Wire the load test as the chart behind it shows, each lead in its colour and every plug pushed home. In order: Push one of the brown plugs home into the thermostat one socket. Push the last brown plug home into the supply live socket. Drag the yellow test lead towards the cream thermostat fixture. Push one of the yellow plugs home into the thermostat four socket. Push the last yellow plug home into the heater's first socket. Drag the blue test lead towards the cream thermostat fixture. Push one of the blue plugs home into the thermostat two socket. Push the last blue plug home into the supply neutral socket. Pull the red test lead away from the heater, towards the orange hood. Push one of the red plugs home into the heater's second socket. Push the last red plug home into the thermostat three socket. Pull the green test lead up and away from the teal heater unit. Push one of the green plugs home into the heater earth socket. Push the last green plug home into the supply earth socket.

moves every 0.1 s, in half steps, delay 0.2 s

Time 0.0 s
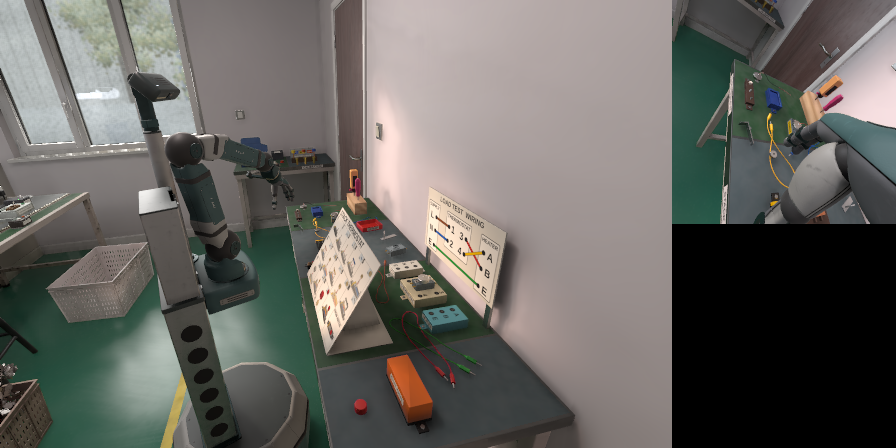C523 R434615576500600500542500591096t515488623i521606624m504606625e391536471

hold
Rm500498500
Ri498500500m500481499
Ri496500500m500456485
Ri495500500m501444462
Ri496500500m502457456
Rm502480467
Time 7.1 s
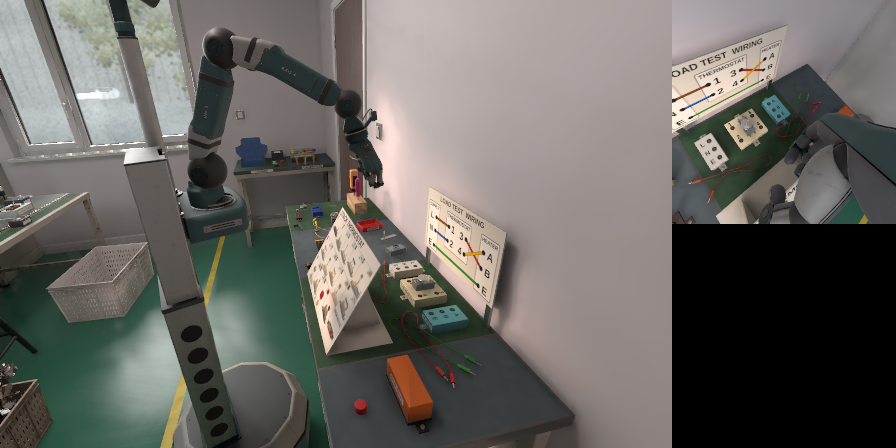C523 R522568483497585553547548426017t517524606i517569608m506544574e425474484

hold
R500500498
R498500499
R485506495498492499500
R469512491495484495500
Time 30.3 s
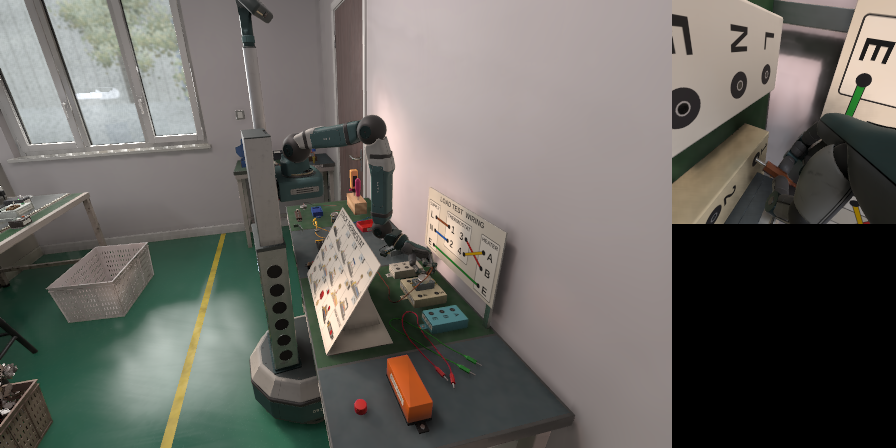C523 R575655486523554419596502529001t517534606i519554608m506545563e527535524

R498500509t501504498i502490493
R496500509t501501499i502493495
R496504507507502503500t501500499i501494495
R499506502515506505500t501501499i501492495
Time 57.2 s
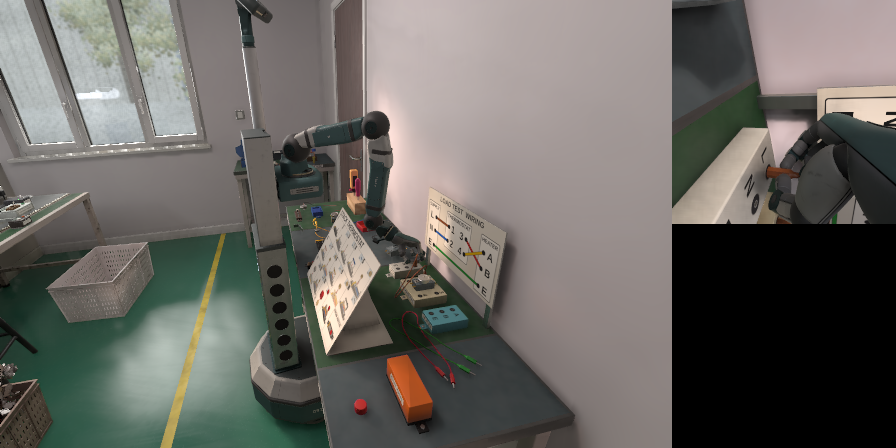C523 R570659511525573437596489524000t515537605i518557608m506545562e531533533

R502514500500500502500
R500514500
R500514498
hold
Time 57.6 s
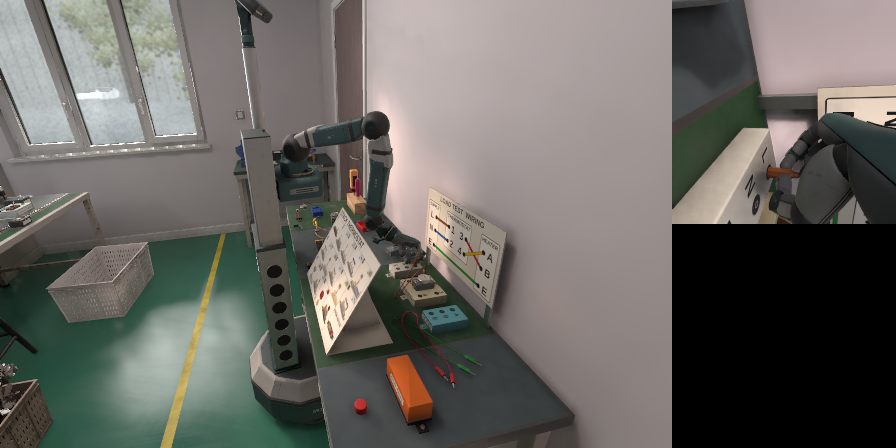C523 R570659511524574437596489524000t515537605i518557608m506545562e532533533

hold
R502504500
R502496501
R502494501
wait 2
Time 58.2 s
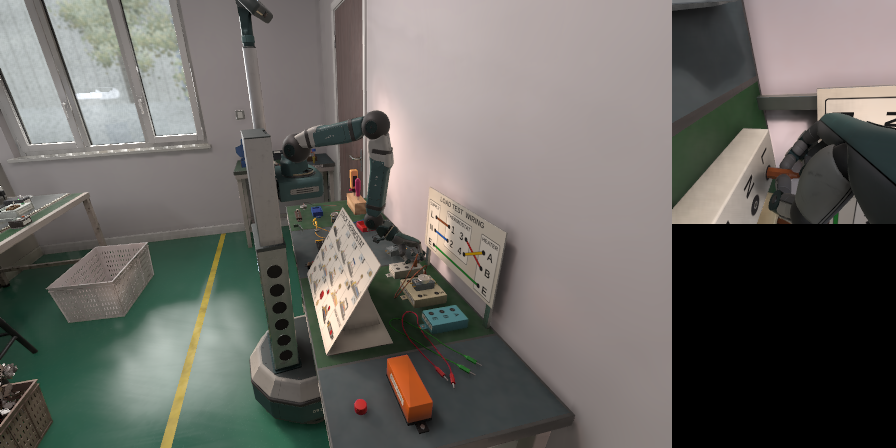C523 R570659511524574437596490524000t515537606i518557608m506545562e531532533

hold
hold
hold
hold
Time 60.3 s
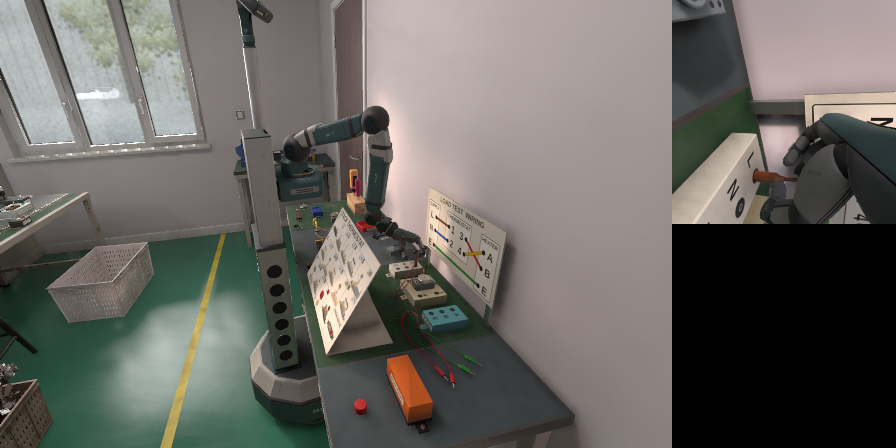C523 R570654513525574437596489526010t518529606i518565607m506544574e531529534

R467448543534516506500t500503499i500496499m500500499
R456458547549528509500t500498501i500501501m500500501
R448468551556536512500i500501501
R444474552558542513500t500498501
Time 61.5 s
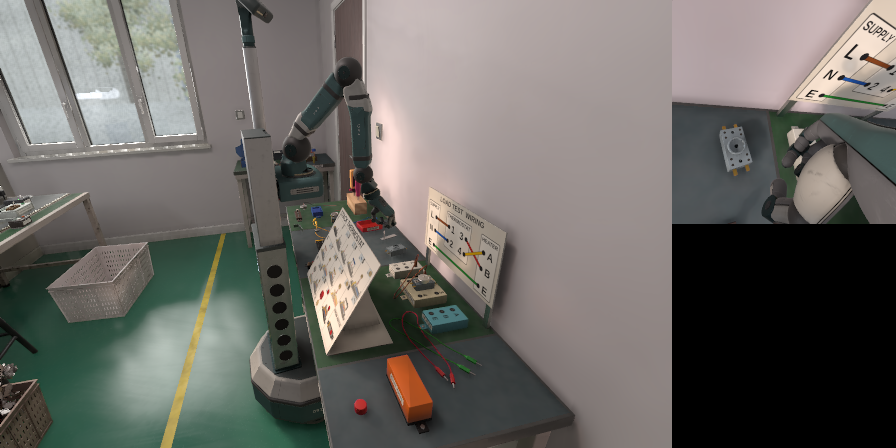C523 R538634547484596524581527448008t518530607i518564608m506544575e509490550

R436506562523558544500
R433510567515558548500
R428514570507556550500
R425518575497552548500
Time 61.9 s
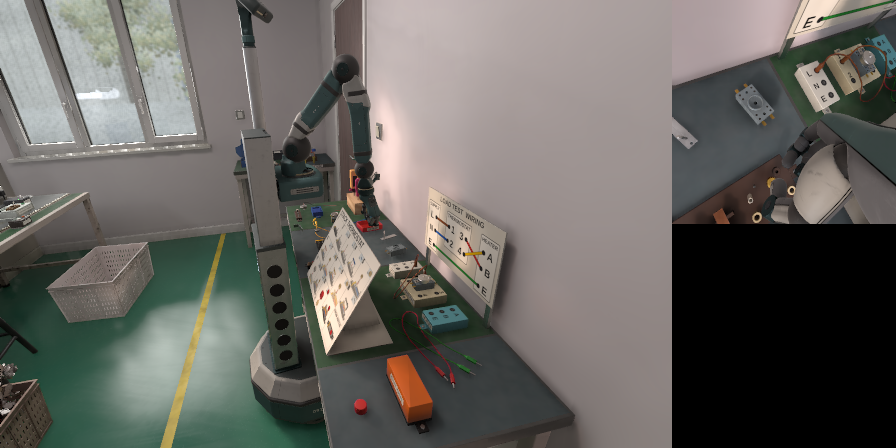C523 R524634561474581552541558430008t518530607i518564608m506544575e507487555

R423520575486548546500
R426520571477538542500
R432520561471526535500
R437528554466516530500
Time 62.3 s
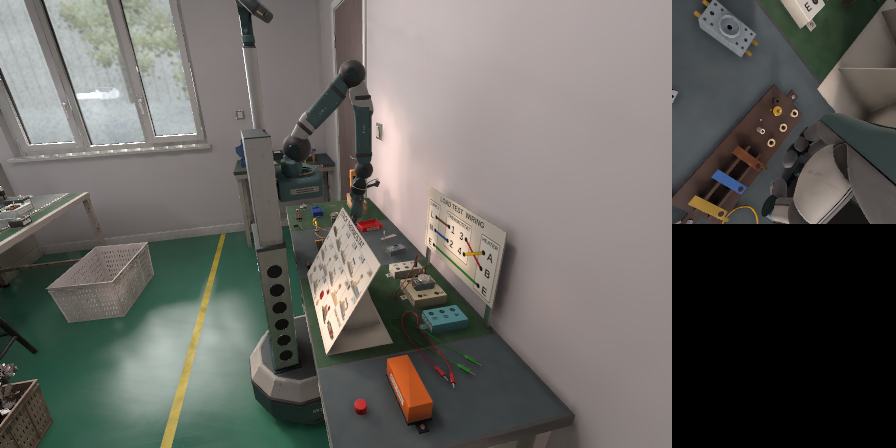C523 R508637578468574559491560420008t518530607i518564608m506544575e513491567

R440538549463508527500
R442550542462500523500
R444560534463494517500
R445568527463490511500
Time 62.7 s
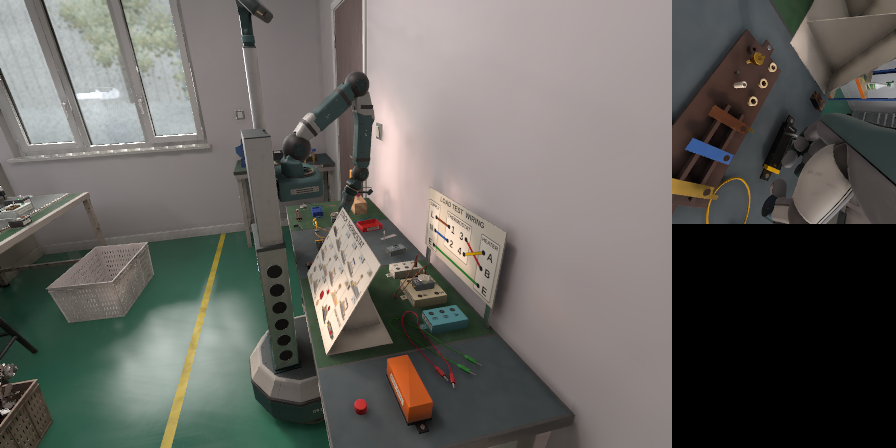C523 R494644589457580542472533410008t518530607i518564608m506544575e518500589

R450568522466486506500
R461554517474486504500
R474536510482490502500
R486520503492494500500
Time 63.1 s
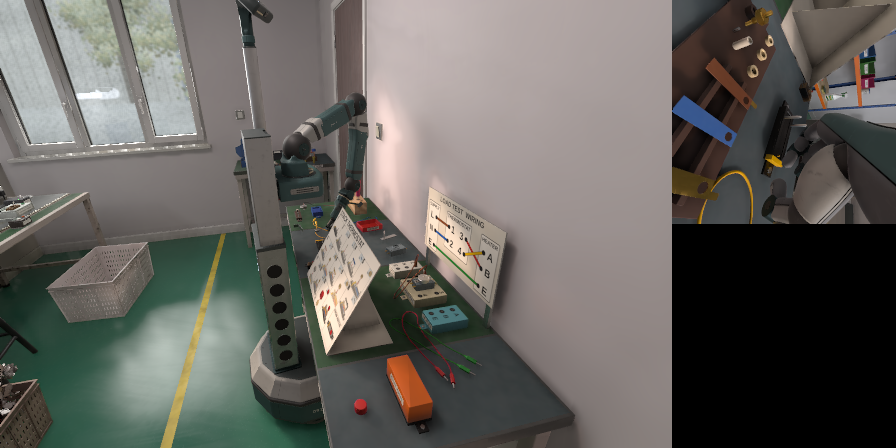C523 R482658594448584516478506403008t518530607i518564608m506544575e518520616

hold
hold
hold
R507514503500502500500
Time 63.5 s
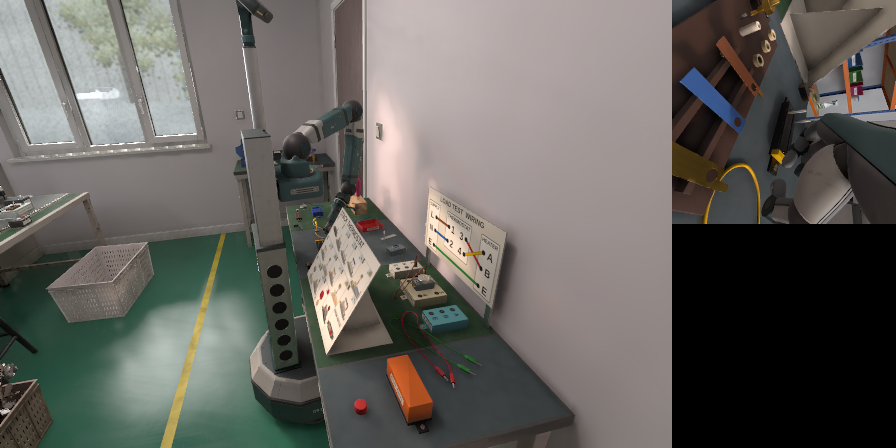C523 R479662595448585509482500402008t518530607i518564608m506544575e514527624

R509530504500504500500
R509536502
R507534503502502500500
R504528501
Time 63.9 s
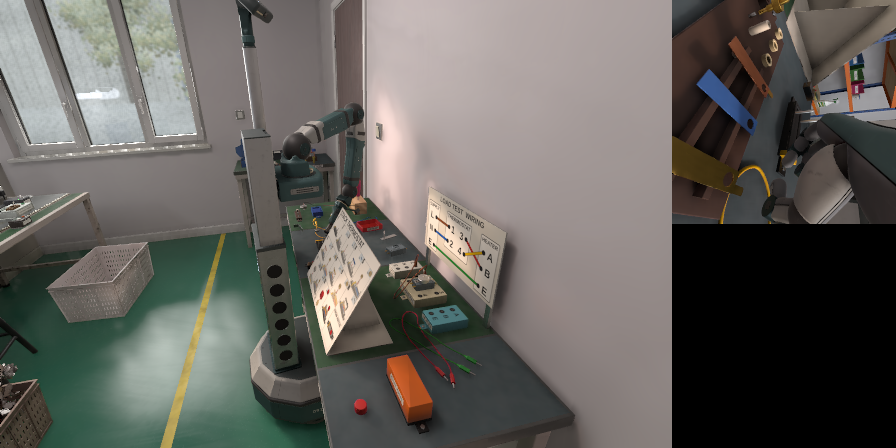C523 R481666595448585510480500402008t518530607i518564608m506544575e516530624

R502522500
R500512500
R500506500
hold
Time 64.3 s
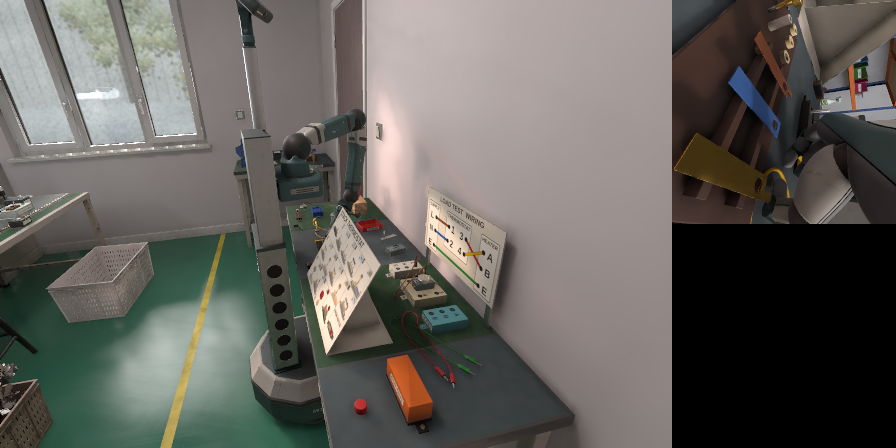C523 R481671595448585511480500402008t517530606i518563607m506544575e518536624

R500504500500500500500
Rt500505500i500496501
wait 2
Ri500496500
Ri500496500
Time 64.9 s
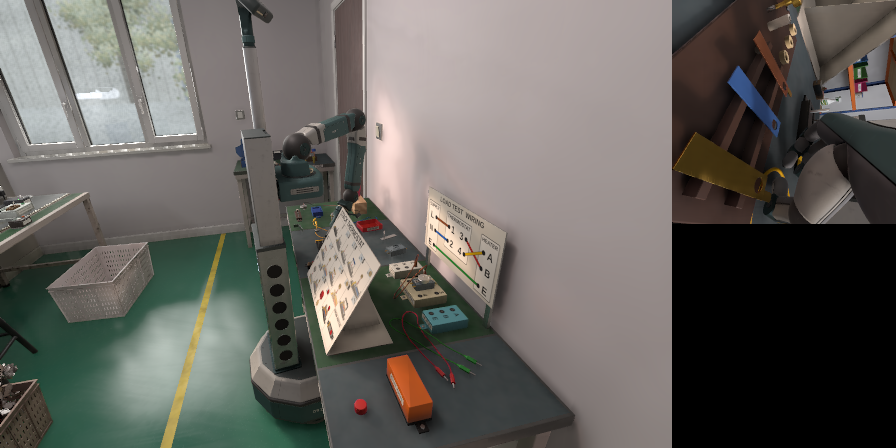C523 R481671595448585511480500402004t517534606i518562607m506544575e517536625

Rt500501500
Rt500496501i500496501
Ri500496501
R502506501i500496501
Rt501500500i500499500
Rt501503499i501498499m500500498
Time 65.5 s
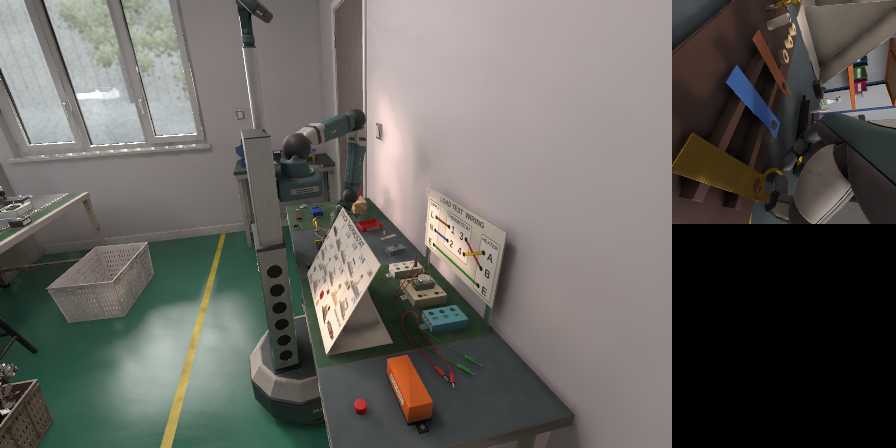C523 R481671595448585511480500402002t517534606i518559607m506543574e517536624

Rt501506498i501496498m500500497
Rt501506498i501495498m500500497
Rm500500497
Rm500500497
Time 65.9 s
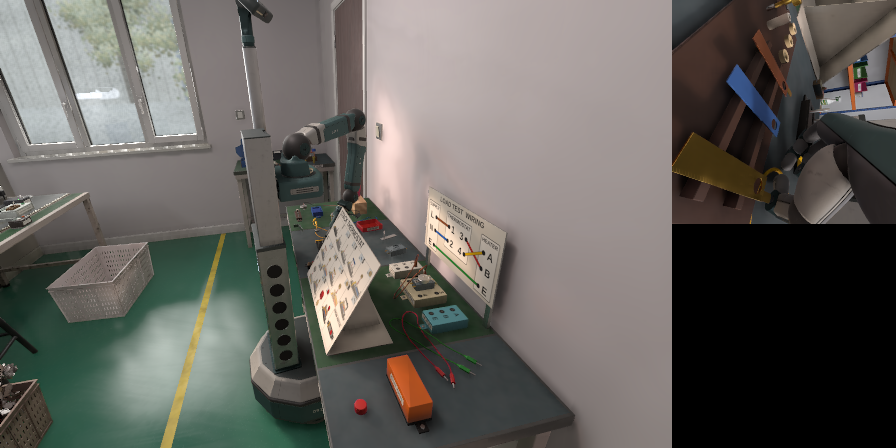C523 R481671595448585511480500402000t518536605i519558606m506544572e518537624

Rm500500497
Rt500501500i500497500m500500497
Rt500501500i500496500m500500497
Rt500501500m500500497
Rt500502499i501496499m500500497
Rm500500497
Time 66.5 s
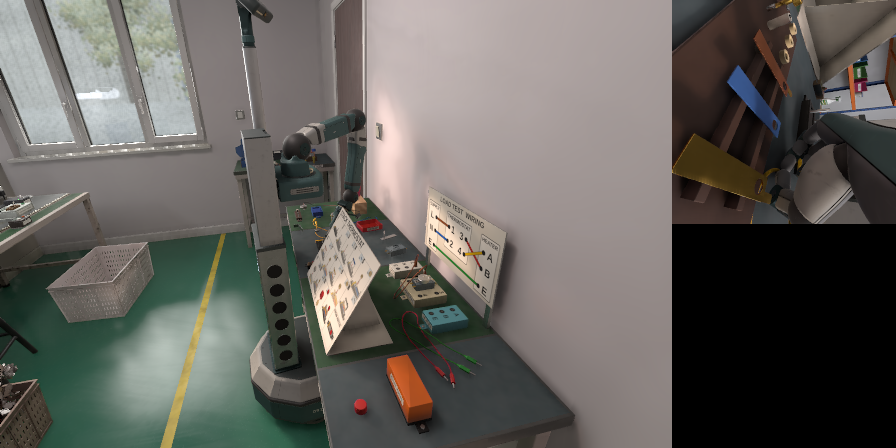C523 R481671595448585511480500402000t518540604i519555606m506544567e518537624

Ri500496499
Rm500501498
R500500500500500500500
Rt500502500
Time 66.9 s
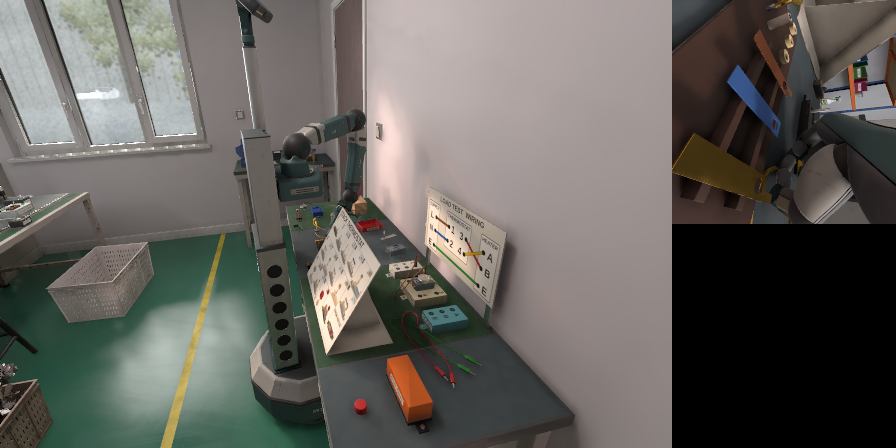C523 R481671595448585511480500402000t518541604i519554606m506544564e518537624

hold
Ri501497499
Rt500503499i501496499
R500502500
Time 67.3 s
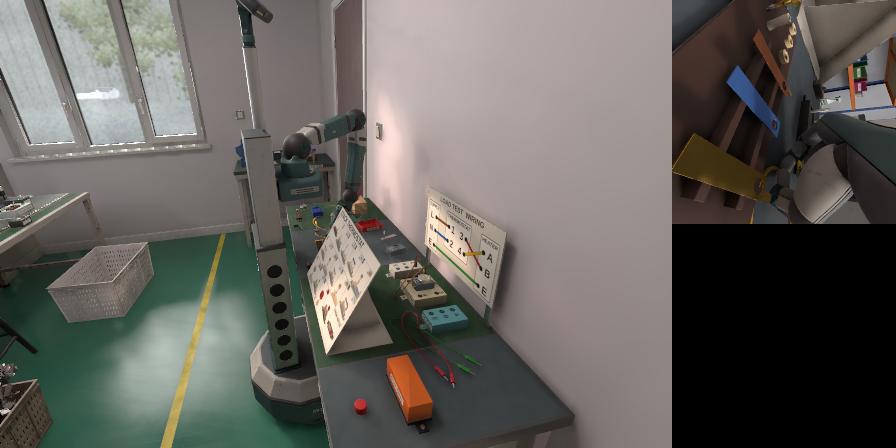C523 R481671595448585511479500402000t518541604i519554606m506545563e518536624

R502504501
R502506501
hold
hold
hold
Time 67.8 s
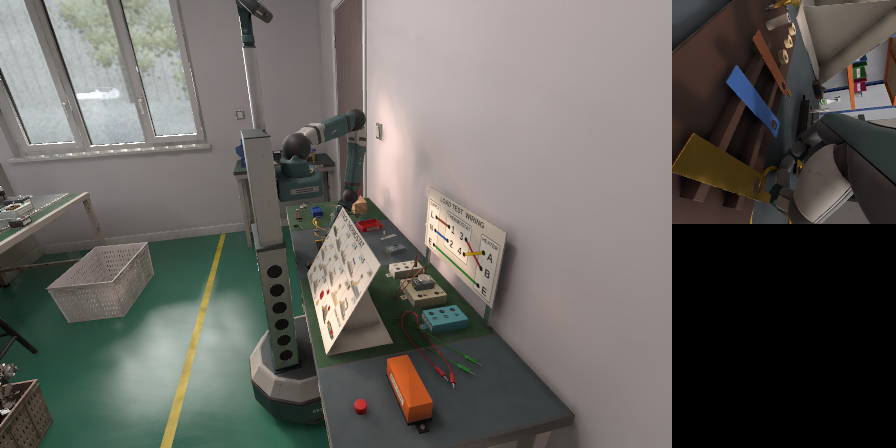C523 R481671595448585510479500402000t518541605i519553607m506545563e518537625

R491504506502492500500
R482500510502484500500
R475498514500478502500
R473494515500476502500i500496498
R472490513500476500500
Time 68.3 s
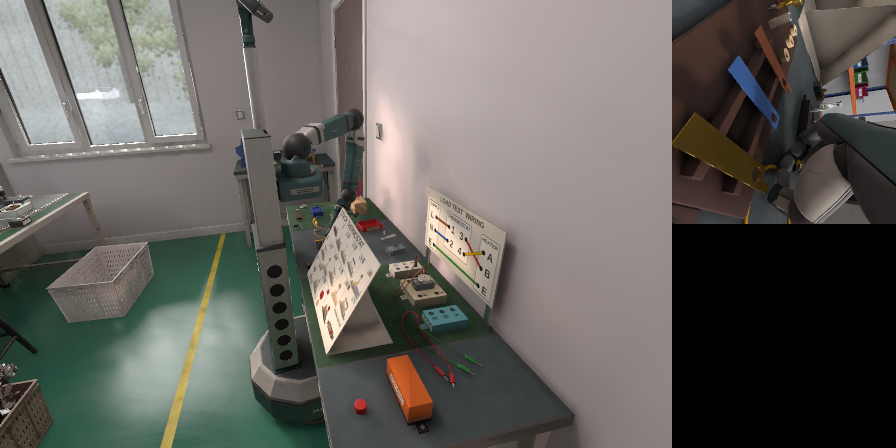C523 R479671596448585508485500401000t518541605i520553607m506545563e514536628

R470488513500474500500t500501500i500498500
R473478515500474500500t500501500i500499500m500500502
R475464516500476502500m500500503
R479456515500478502500i500498499
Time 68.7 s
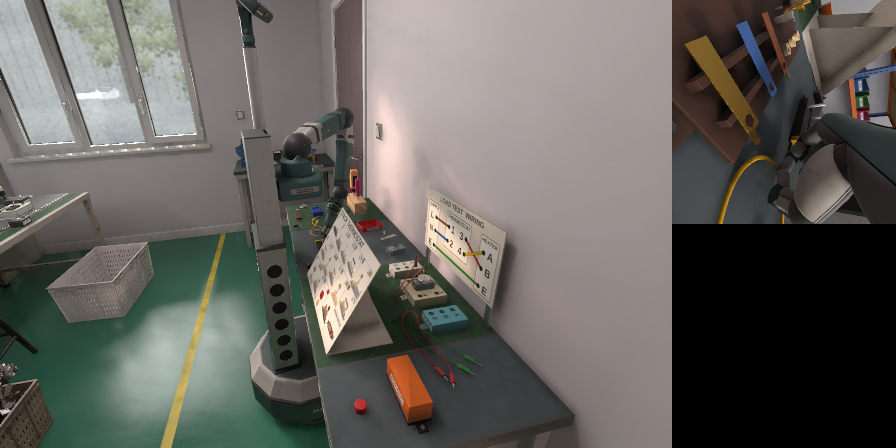C523 R473669599447585498504500400000t518540605i519553607m506545563e502535637

R479452515500480500500m500500502
R483456514500484500500
R486464511500486500500
R493480506
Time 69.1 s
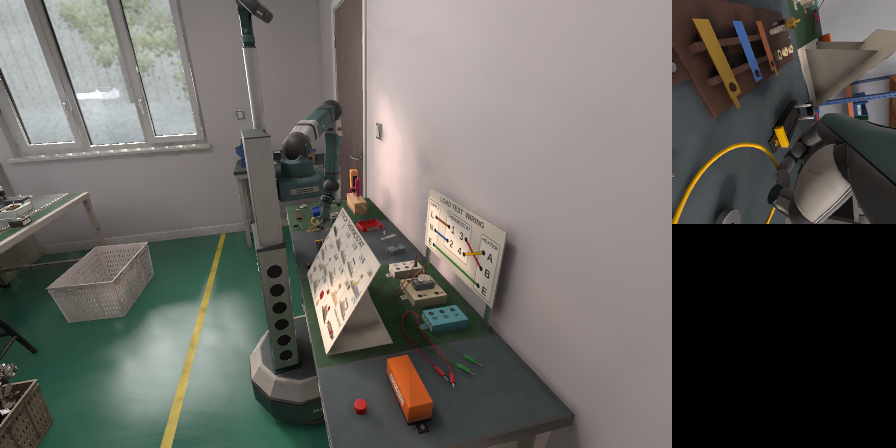C523 R468660602448585489520500402000t518540606i519553607m506545566e488525641

Rm500500501
hold
hold
R497492505500498502500
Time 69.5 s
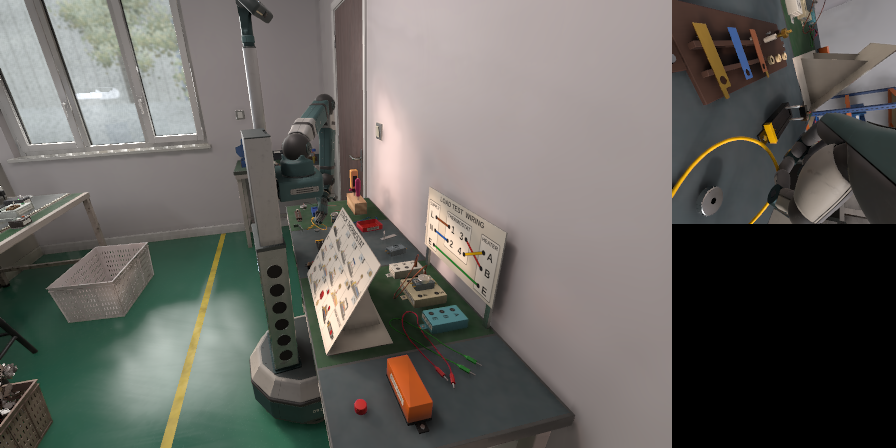C523 R466655604449585486526500404000t518540606i519553607m506544566e483520641

R496482511502494500500
R492472518504492499500
R491466523504490499500
R490458527504488499500
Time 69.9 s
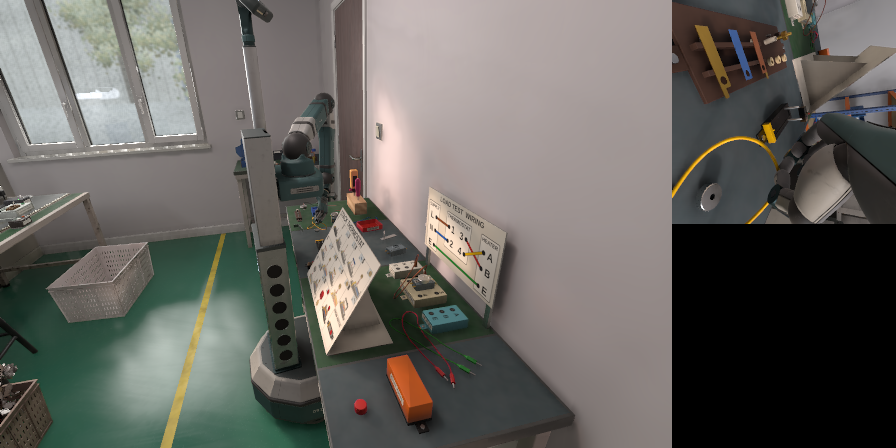C523 R466653605449585485528501404000t518540606i519553607m506544567e482518641

R488452529504488499500
R488440538508486500500
R488430546510486500500
R488420552513486501500t500502499
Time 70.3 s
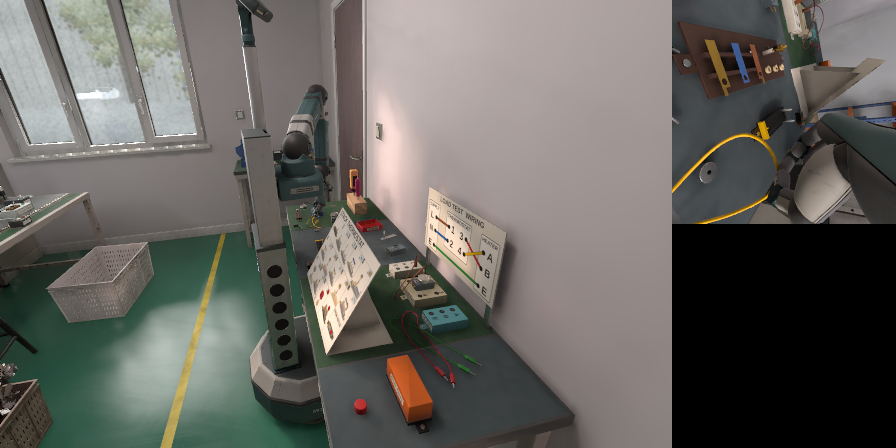C523 R464645611452586484537503407000t518540606i519553607m506544567e474509637

R488414554513486501500t500503499m500500499
R490410554515488503500i501497498
R493414551515490503500t500504498i501496498m500500498
R498442533511494502500m500500497
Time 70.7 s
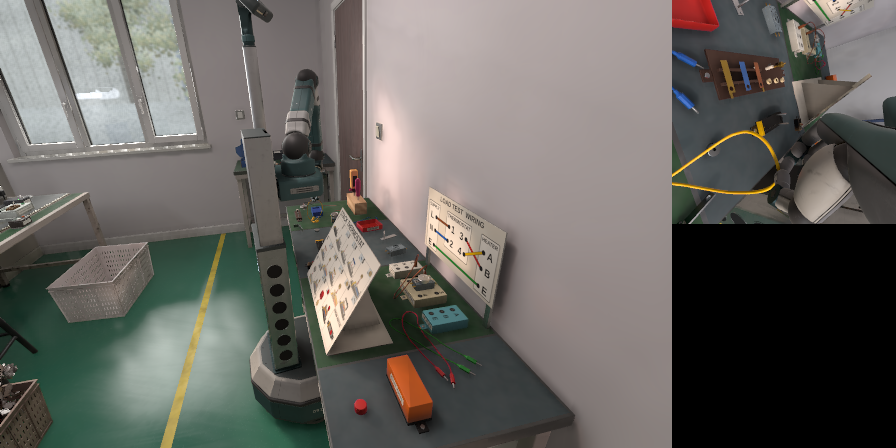C523 R461628622454588487547511412000t518540606i519553607m507544567e465493626

Rt500505497i501495497
R503498503m500501498
hold
hold
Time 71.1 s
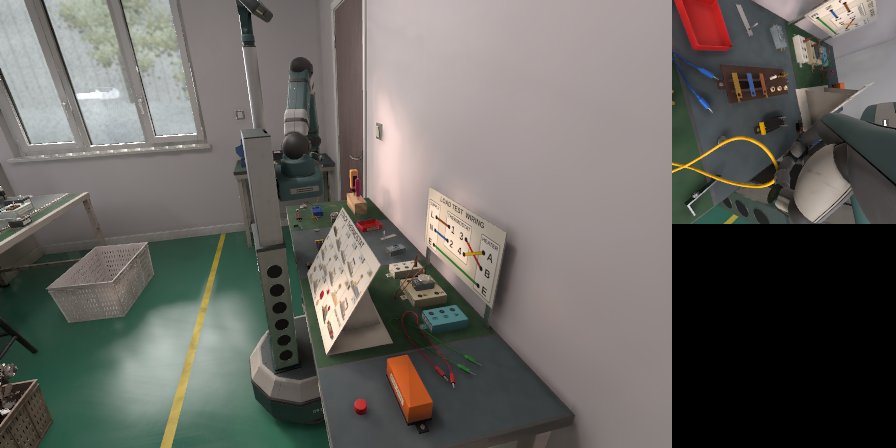C523 R460615629454588491551518416000t518541606i519553608m507544564e462484615

hold
R502496508502500501500
R504490518504498501500
R507484529507498503500
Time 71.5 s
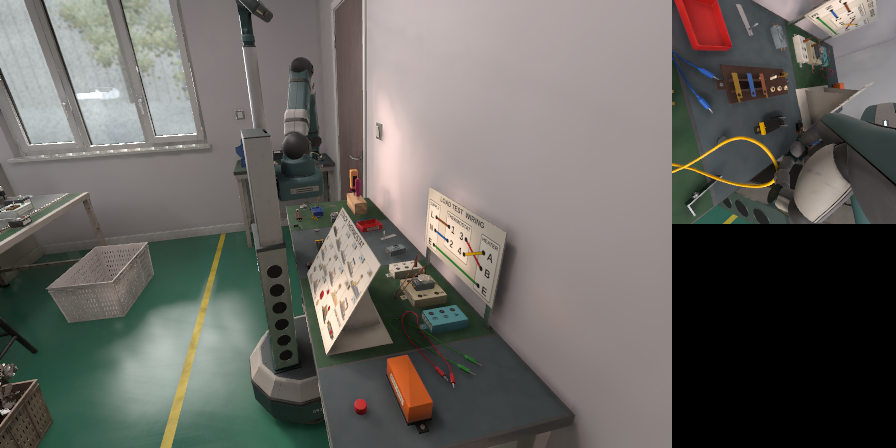C523 R460616629454588491551518416000t518541606i520553608m507545563e462484615

R509478537509498502500t500503498i500497498
R509468539511498502500t500502499i500498499m500499501
R509460537515496501500m500499502
R510446535519494502500m500499503
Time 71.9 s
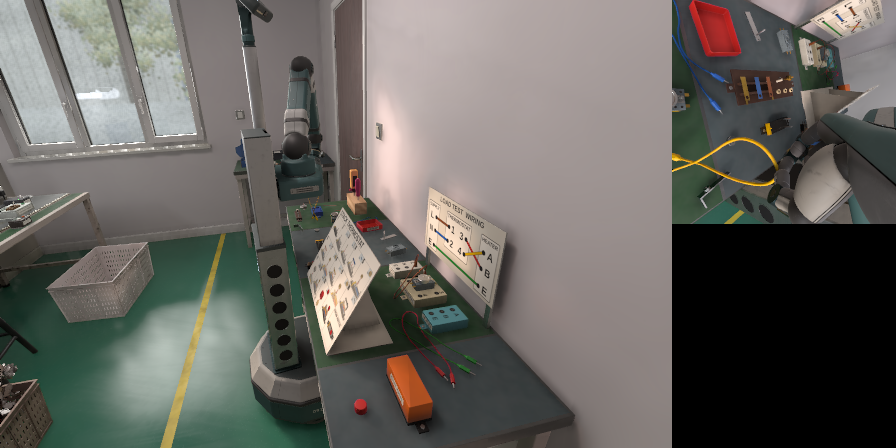C523 R461612635452588494552523417000t518541606i519553608m507545563e463483613

R510436535521492503500
R513426536523492503500m500500502
R514422536525492502500
R521416522529492501500
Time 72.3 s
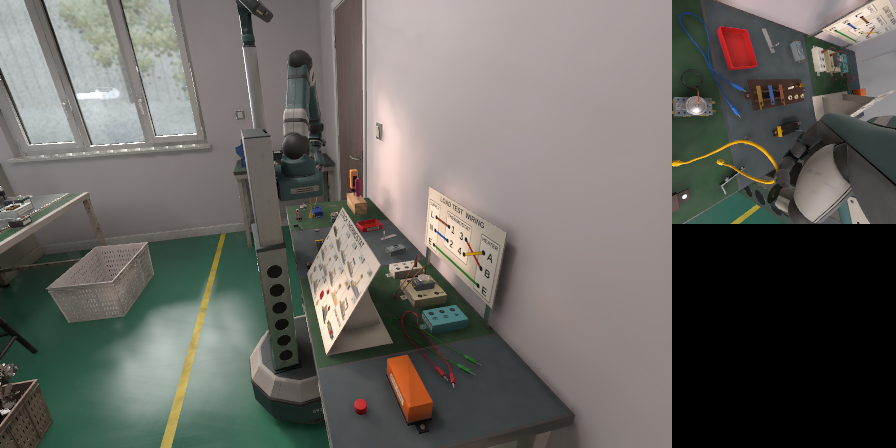C523 R463601643451587504554534423000t518540606i519553608m507544565e462477603

R530414503529494501500
R543426484527498500500i500497499
R554440475524502498500t500503498m500500499
R559448472522504497500t500504498i501496498m500500498
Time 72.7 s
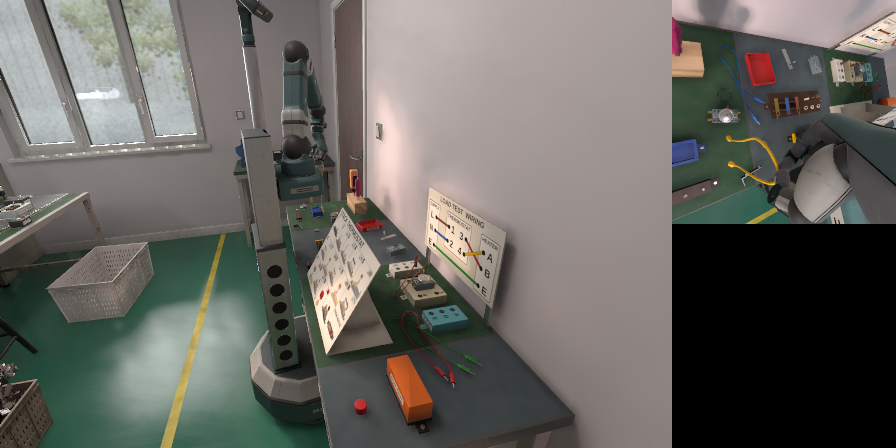C523 R468583649450585519558549435000t518540606i519553608m507544566e460471585

R560450468521506495500t500505498
R574462458519512494500t500506497i501495497m500501498
R588476447517518492500
R597490439515520492500
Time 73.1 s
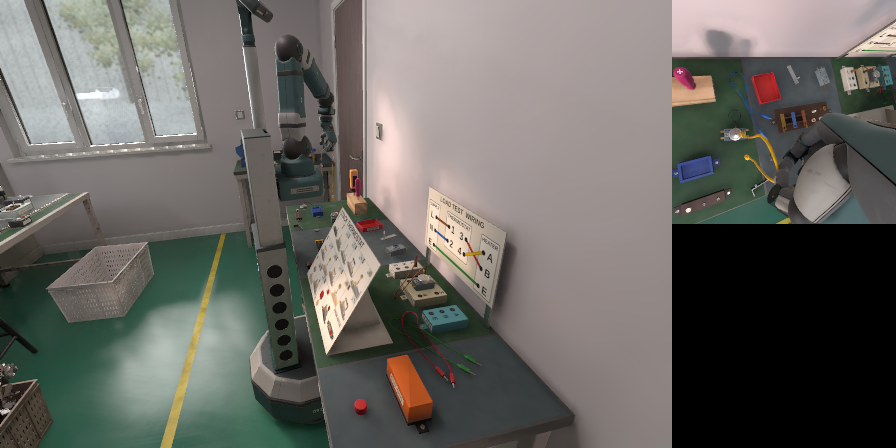C523 R481571643453581535558558443000t518540606i519552608m507544565e456469566

R599498432510522491500m500500499
R595502422508522492500
R590504418506522492500
R583506409503522493500
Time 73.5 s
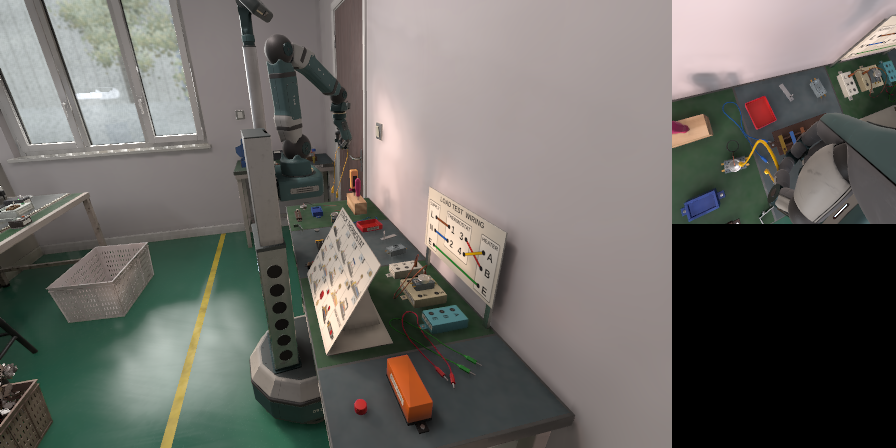C523 R501567630464579549554561441000t518541606i519552608m507545563e449470559

R578508402501522494500
R568508394501522494500
R560508386500522492500
R550510380498522492500
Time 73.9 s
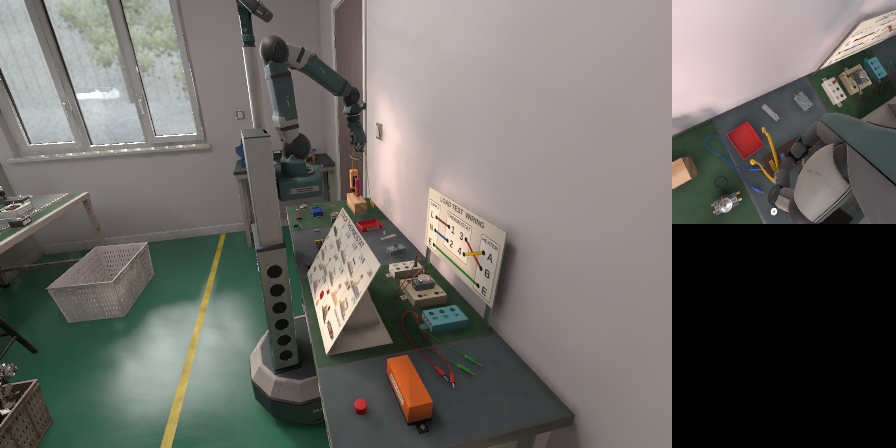C523 R518568612476580556547560435000t518541606i519552608m507545563e445470561

R545512375498524492500
R538514372497524488500
R531514370495522487500
R525512377495520489500
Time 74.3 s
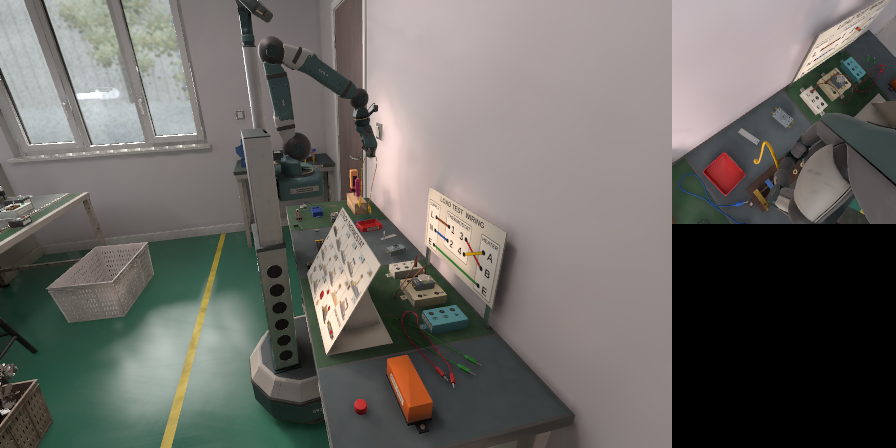C523 R530570589490581558539557427000t518541606i519552608m507545563e443470565

R523510388494518491500
R520510401493514489500
R517508414493512487500
R511508425493508489500
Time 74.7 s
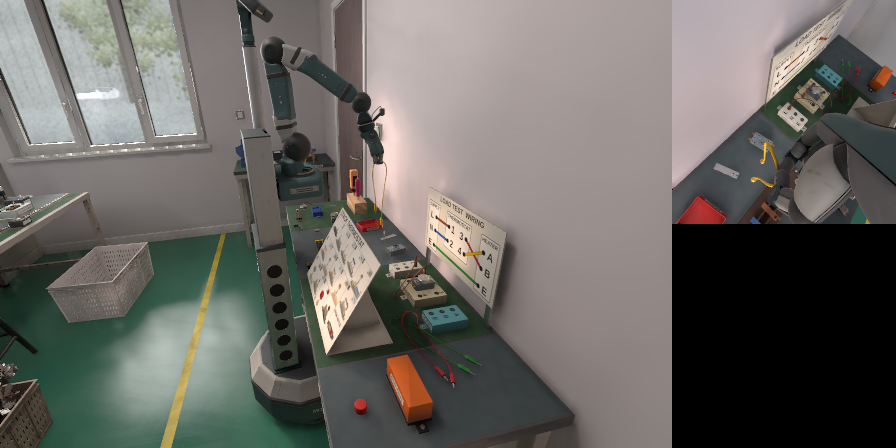C523 R536572565505583556532551420000t518541606i519552608m507545563e445470569

R510508436494506491500
R508506453494506493500
R505504468t500505497
R500502482t500504498i501496498
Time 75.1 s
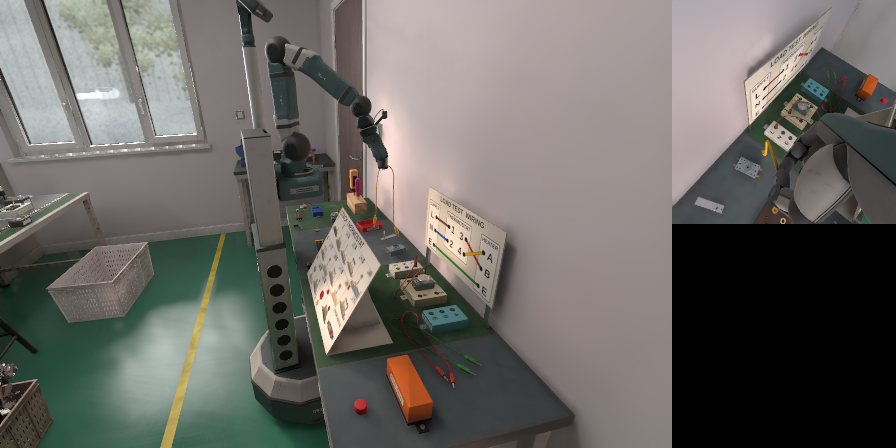C523 R540574550515585551530545416000t518541606i519552608m507545563e449470570

Rt500502499i501498499m500500501
Rm500500502
Rm500499503
hold
